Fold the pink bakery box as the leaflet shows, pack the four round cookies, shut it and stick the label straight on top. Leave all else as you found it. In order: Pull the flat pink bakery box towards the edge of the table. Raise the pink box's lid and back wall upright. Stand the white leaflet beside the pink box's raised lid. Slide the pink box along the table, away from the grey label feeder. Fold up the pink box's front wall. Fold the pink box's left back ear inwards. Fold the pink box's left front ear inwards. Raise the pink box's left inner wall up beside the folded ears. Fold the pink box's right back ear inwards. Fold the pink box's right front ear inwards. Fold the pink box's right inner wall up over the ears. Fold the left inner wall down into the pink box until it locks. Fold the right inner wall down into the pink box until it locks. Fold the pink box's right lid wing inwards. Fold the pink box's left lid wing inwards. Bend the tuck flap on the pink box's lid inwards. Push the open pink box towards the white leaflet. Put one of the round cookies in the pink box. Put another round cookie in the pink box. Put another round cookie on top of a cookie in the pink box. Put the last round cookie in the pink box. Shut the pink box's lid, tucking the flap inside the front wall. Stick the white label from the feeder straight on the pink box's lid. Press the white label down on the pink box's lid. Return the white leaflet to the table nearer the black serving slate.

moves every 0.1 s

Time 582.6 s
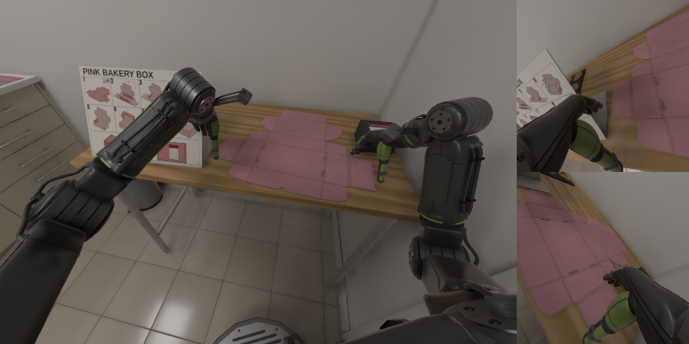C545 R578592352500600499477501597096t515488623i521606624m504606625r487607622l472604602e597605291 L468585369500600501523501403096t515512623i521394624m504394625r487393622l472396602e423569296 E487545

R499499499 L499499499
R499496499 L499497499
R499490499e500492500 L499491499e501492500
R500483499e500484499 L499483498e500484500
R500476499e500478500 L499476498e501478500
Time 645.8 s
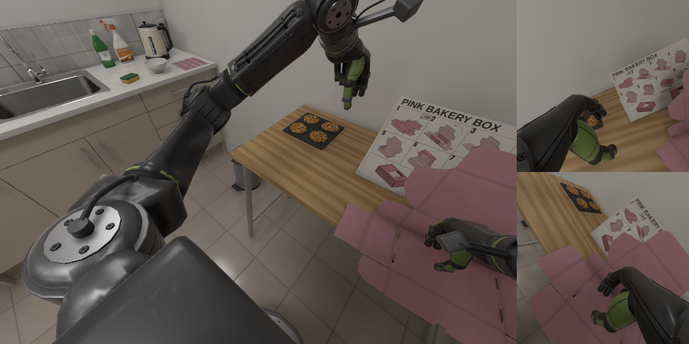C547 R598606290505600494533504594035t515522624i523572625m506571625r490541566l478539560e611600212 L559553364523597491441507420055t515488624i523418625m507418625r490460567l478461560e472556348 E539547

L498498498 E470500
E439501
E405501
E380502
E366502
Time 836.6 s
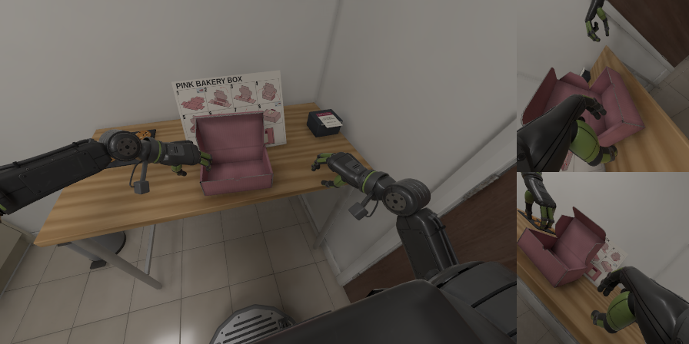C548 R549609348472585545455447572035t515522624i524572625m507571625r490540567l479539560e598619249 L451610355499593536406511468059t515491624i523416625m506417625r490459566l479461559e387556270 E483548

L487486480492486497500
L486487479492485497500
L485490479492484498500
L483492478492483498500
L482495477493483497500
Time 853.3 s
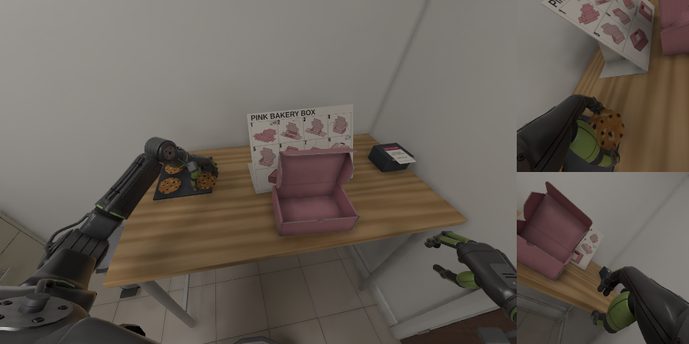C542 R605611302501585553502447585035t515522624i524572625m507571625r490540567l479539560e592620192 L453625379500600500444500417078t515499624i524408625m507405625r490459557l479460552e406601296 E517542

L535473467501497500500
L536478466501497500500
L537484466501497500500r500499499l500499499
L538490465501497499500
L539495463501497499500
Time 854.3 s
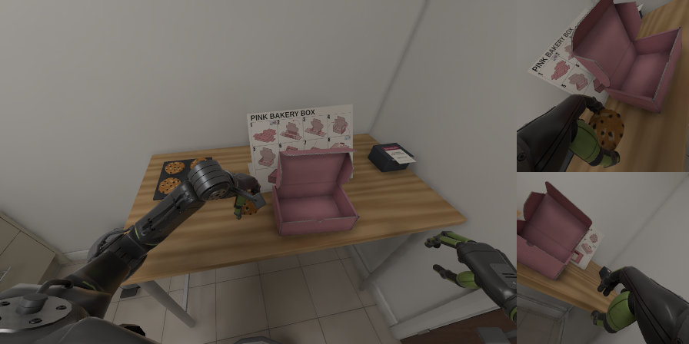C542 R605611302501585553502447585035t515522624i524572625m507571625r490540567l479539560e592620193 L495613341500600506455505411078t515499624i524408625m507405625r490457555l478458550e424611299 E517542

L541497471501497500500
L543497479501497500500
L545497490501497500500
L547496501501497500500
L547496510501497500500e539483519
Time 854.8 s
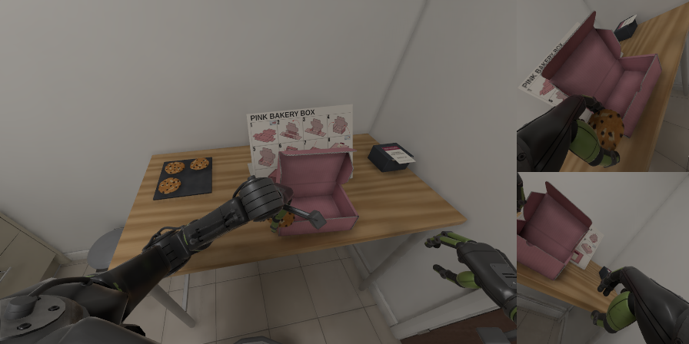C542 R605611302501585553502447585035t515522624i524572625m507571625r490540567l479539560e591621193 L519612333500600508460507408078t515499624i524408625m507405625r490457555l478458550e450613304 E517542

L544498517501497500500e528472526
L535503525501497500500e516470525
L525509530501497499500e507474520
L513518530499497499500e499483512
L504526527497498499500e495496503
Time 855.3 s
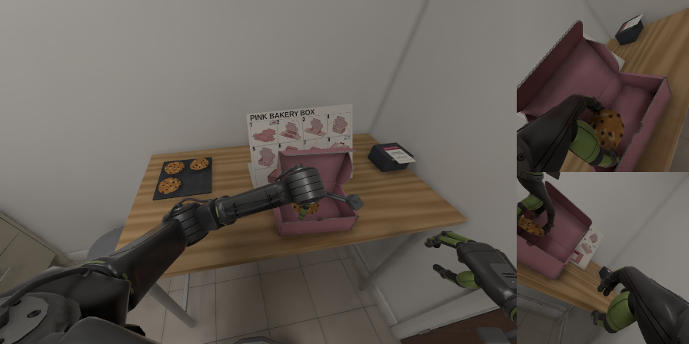C542 R605611302501585553502447585035t515522624i524572625m507571625r490540567l479539560e591621193 L537616347498600508466507406078t515499624i524408625m507405625r490457555l478458550e458600316 E517542

L499532519495499498500e493506497
L497536512495500498500e493511494
L497533506496500499500e494510493
L498527503497500499500
L498521501
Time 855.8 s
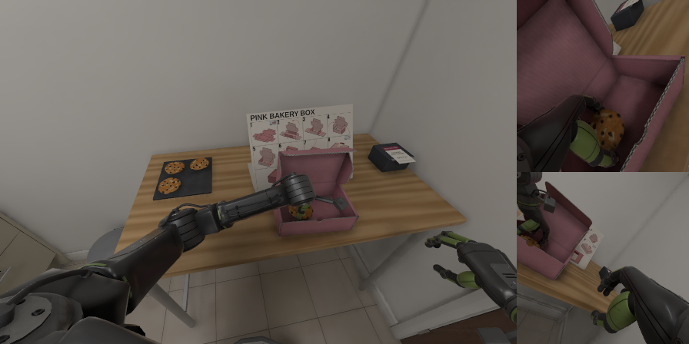C542 R605611302501585553502447585035t515522624i524572625m507571625r490540567l479539560e591620192 L538633353500600500467500406078t515499624i524408625m507405625r490457555l478458550e456604313 E517542

L498516500
L498508500
hold
L498502499
hold
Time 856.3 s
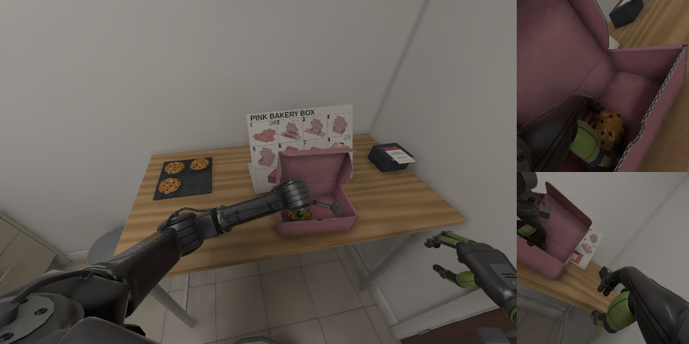C542 R605611302501585553502447585035t515522624i524572625m507571625r490540567l479539560e591621193 L537637353500600501467501406077t515499624i524408625m507406625r490457555l478458550e455605312 E517542

Lt500493501i499504501m500502501
Lt500498500i500501500m500501500
Lt500501500i500499500m500499500
Lt500503500i500497500m500497500
Lt500505500i500495500m500495500
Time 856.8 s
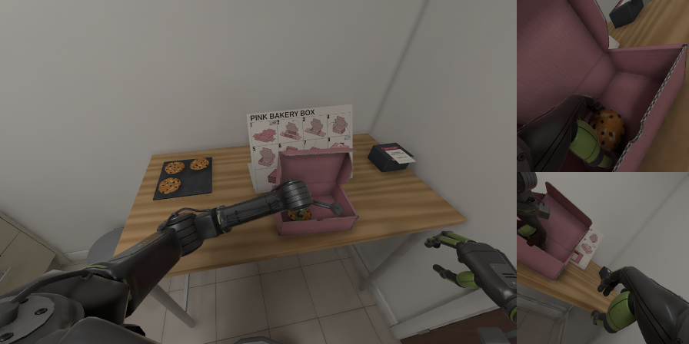C542 R605611302501585553502447585035t515522624i524572625m507571625r490540567l479539560e591621193 L537637353500600501467501406082t515502624i524405625m507405624r490457555l478458550e455605312 E517542

Lt500508500i500493501m500489501r500501504l500501503
Lt500507500i500496501m500488501
Lt500503500i500496500m500488501r500502507l501502506
Lm500491500r500501503l501501503
hold
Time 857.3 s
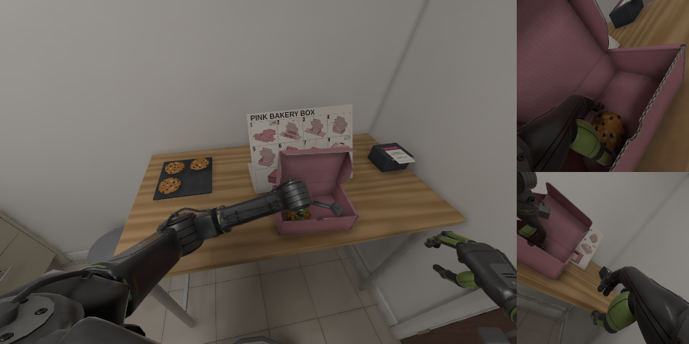C542 R605611302501585553502447585035t515522624i524572625m507571625r490540567l479539560e591621193 L537637353500600502467502406096t515509624i524397625m507393625r490459562l479460556e455605312 E517542

L499501500r500500502l500500502
L499496500m499497500
L499490500t500498501m500500501r500500504l500501503
L499482499t500493502i500502501m500505501r500500502l501500501
L499477498501500500500t500490502i500503501m500508501r500500497l501499498
L499473496502500500500t499500500i500499500m500502500r500500501l500500501
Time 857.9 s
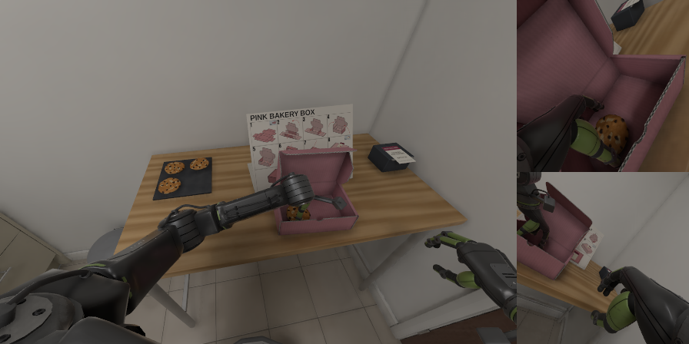C542 R605611302501585553502447585035t515522624i524572625m507571625r490540567l479539560e591620192 L537631353500600501467501406091t515503626i524399626m506396626r490459564l479461558e456603313 E517542

L500468495504500501500t500499500i499500500m500502500r500500501l500500501
L500464493506500501500t500497501i500502501m500502500r500500498l500500498
L500464492507500501500r500500497l501500497e505487509
L499476495t500507498i501498499m500501499r500500502l500500502
Li500497499r500500502l500501503
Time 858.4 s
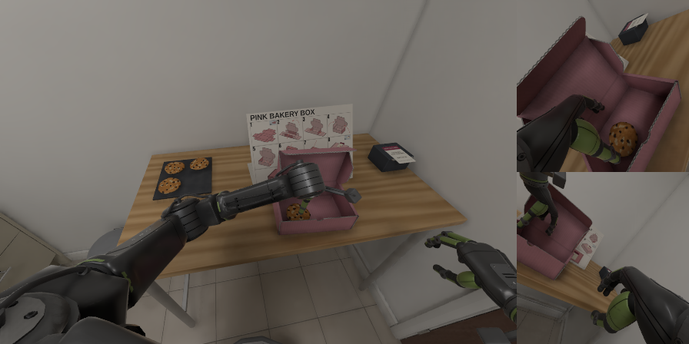C542 R605611302501585553502447585035t515522624i524572625m507571625r490540567l479539560e591620193 L538614350499599510467509406086t515501626i524401626m506399626r490460563l479461557e458598317 E517542

L499499499500500500500t500508498m500499499r500500502l500500503
Lm500499500r500500501
L498499496t500494500i500506500m500506500
L493494481500499500500t500487500i500512500m500512500e496497502
L486490465499498500500t500488500i500511500m500512500e492495504
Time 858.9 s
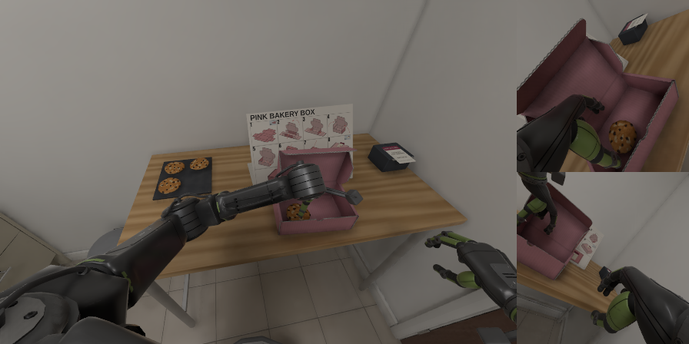C542 R605611302501585553502447585035t515522624i524572625m507571625r490540567l479539560e591620192 L537614347498599510467509406083t515502625i524405626m506404625r490460566l479461560e458597317 E517542

L475491464499497500500t500489500i500510500m500512500e485500501
L465495470499498500500t500497500i500501500m500502500e477506497
L455499478499498500500t500487500i500506500m500507500r500500498l500500498e466508495
L449502485498497500500t500497500i500504500m500503500r500500501l501500500e458507493
L447503494498497500500i500504500r500500501l500500501
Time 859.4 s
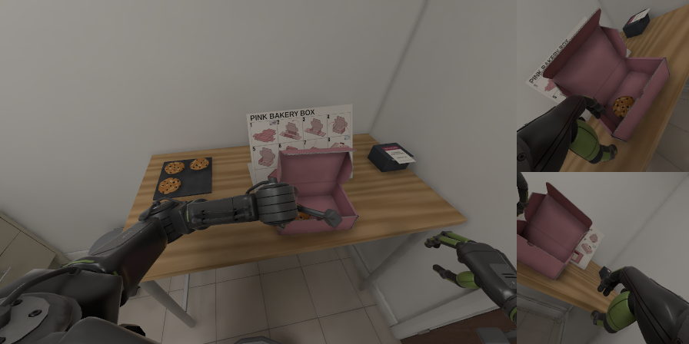C542 R605611302501585553502447585035t515522624i524572625m507571625r490540567l479539560e591621193 L518612332499600509472508404057t515487625i523415626m506416625r490460565l479461559e443600316 E517542

L448502502498498500500t500495500i500503500m500504500r500500501l500500501
L450501511498498500500t500501500i500501500m500501500
L451501519499497500500
L451501524499497500500m500498500
L451500525499498500500e448479481
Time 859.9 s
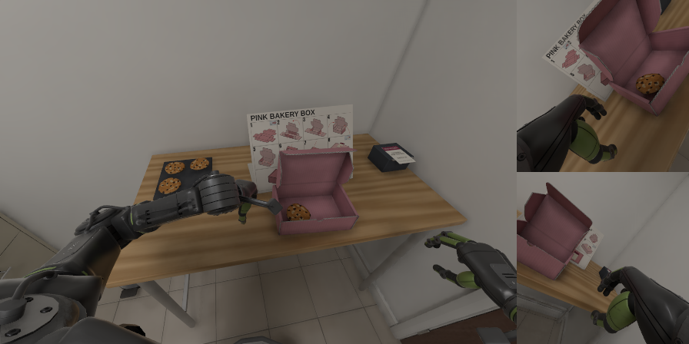C542 R605611302501585553502447585035t515522624i524572625m507571625r490540567l479539560e592620193 L491613339499600506476506403057t515489625i523417626m506417625r490460566l479461560e414596307 E517542

L452500526499498500500e452476480
L453500526499497500500e460480478
L452500526499497500500e464481476
L452500525499497499500
L453500525
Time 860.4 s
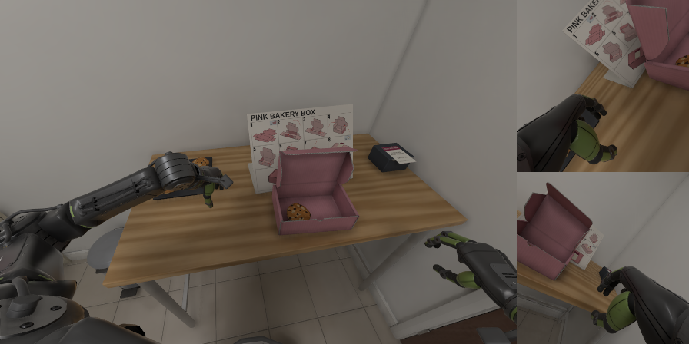C542 R605611302501585553502447585035t515522624i524572625m507571625r490540567l479539560e592620193 L465614353499600504481504402058t515489625i523417626m506416625r490460566l479461560e392584295 E517542

L453500526500497500500
L453501526500497500500
L452501526499497500500
L452500526499497500500
L453500526
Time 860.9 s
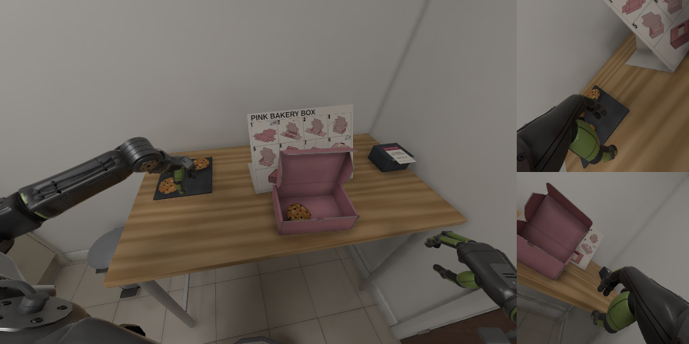C542 R605611302501585553502447585035t515522624i524572625m507571625r490540567l479539560e592620193 L439614368499600502485502401058t515489625i523417626m506416625r490460566l479461560e383572286 E517542

L454502526500498500500
L454504525500497500500
L455508524500497500500
L457513523499497500500
L463519521
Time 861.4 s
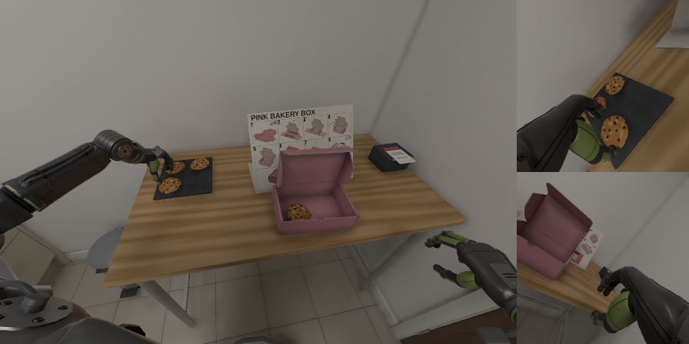C542 R605611302501585553502447585035t515522624i524572625m507571625r490540567l479539560e592620193 L413619381500600500490500401058t515489625i523417626m506416625r490460566l479461560e383571286 E517542

L470524517500498500500
L480526510
L489525505
L496515501
L500504499
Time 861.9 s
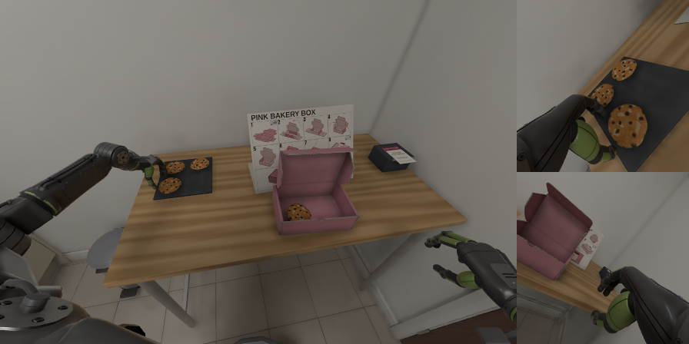C542 R605611302501585553502447585035t515522624i524572625m507571625r490540567l479539560e592620193 L403631387500600500491500400058t515489625i523417626m506416625r490460566l479461560e386578288 E517542

hold
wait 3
L501498500
hold
hold
hold
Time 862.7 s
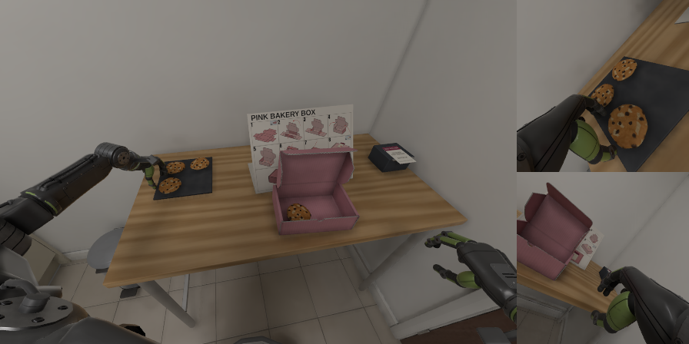C542 R605611302501585553502447585035t515522624i524572625m507571625r490540567l479539560e592620193 L403631387500600500491500400058t515489625i523417626m506416625r490460566l479461560e386578288 E517542

L500504499
L498509500
L498510500500501500500
L500507499
L507503499500502501500
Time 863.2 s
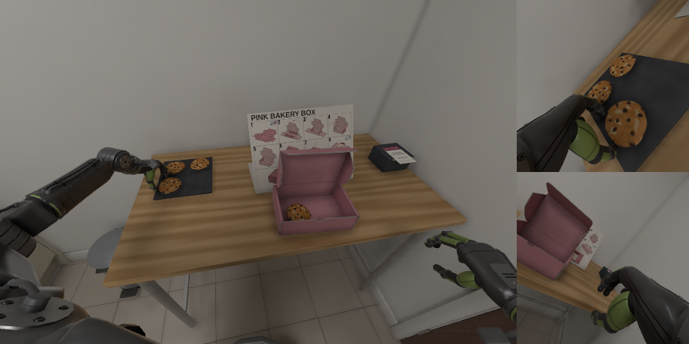C542 R605611302501585553502447585035t515522624i524572625m507571625r490540567l479539560e592620193 L403636387500600500490500400058t515489625i523417626m506416625r490460566l479461560e387579289 E517542

L515500499500504501500
L522499498500505500500
L526499499500506500500
L529500499500507500500
L531500498500508500500i501499500
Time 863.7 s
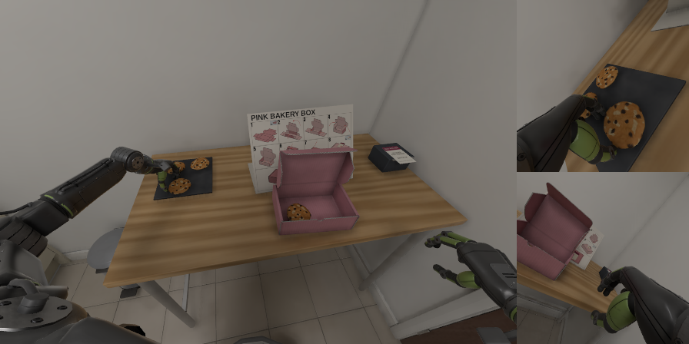C542 R605611302501585553502447585035t515522624i524572625m507571625r490540567l479539560e592620193 L416636387500600501479500402058t515490625i523417626m506416625r490460566l479461560e389582290 E517542

L533500498500508500500e507505507
L534500498499508500500e508504508
L534500498499509500500i500500499
L533500498500509500500
L530500498500507499500
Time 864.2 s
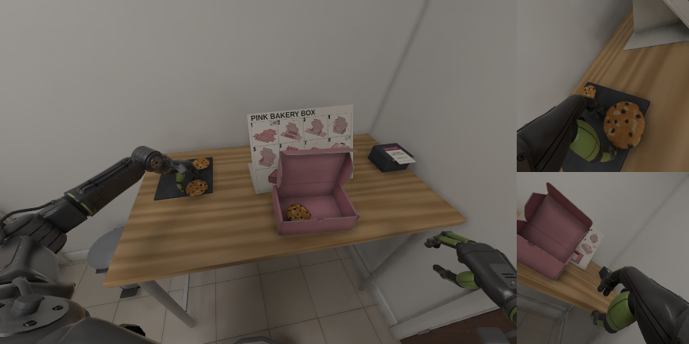C542 R605611302501585553502447585035t515522624i524572625m507571625r490540567l479539560e592621193 L433636387500600501464500407058t515490625i524416625m506417625r490460566l479461560e393585294 E517542

L527500498500506499500
L523500498500506500500i500500501m501499501
L518500498499505500500
L510500498
hold
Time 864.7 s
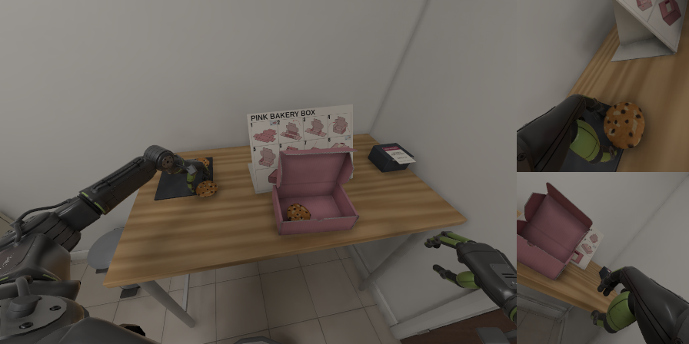C542 R605611302501585553502447585035t515522624i524572625m507571625r490540567l479539560e592621193 L443636386500600500457500410058t515490625i524416626m506417625r490460566l479461560e397588297 E517542

hold
L499500499
Lt500501500i500499500m501497500
L500497499500501500500t500513500i500487500m501484500
L501493499500503500500t500519500i500481500m500474499
L502492499500504500500
L504495498500504500500m499493499
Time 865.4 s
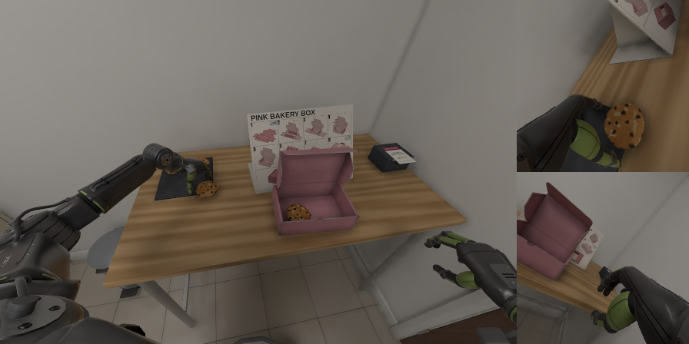C542 R605611302501585553502447585035t515522624i524572625m507571625r490540567l479539560e592621192 L443634386500600500454500411096t515507625i524398626m507394625r490460566l479461560e397587298 E517542

L505497496500504500500m499503500
L507498495500504500500
L507499495500504500500
L508499494500505500500
L509500493500505500500
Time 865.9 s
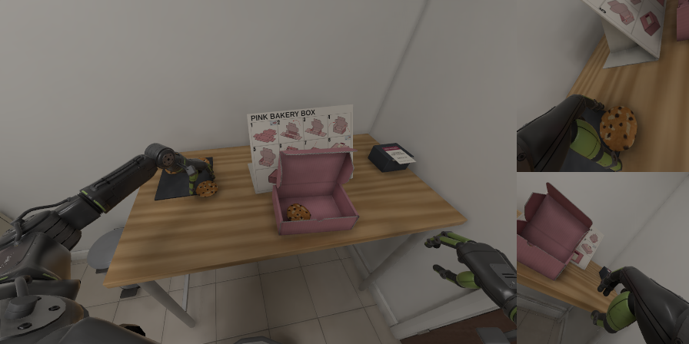C542 R605611302501585553502447585035t515522624i524572625m507571625r490540567l479539560e592621192 L447634384500600500447500415096t515509624i524399626m506397625r490460566l479461560e397587298 E517542

L509501492500504500500
L507502493500503500500
hold
L501499498
hold
hold
